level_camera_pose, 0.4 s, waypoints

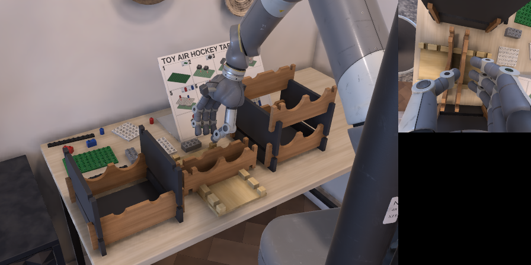R 38 633 950, -30 95 -11, -58 -9 81, 17, tips 0 -21 176, 30 20 179, 0 19 178, -30 19 178. Camera 797, 0 56 83, 100 0 0
R510658487470595489442491581017t500500500i500500500m500500500r500500500

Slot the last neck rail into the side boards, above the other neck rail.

R515665491469594487449495586017m500499500r500499500
